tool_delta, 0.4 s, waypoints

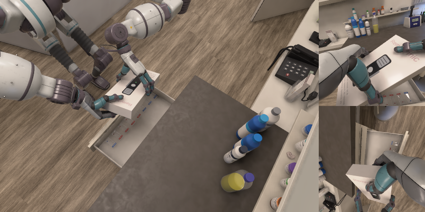R -122 873 422, 90 19 39, -4 93 -36, 43, tips 22 23 153, 30 86 155, 7 87 154. L -66 905 531, -8 92 -39, -89 11 45, 119, tips 22 26 145, 30 -141 146, 6 -139 149. Camera 1773, 6 90 43, 100 -6 0

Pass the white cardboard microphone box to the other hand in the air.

R500502501500501500502t500499500i500501500m500501500 L499500502500500500500t500485505i500515505m501510502
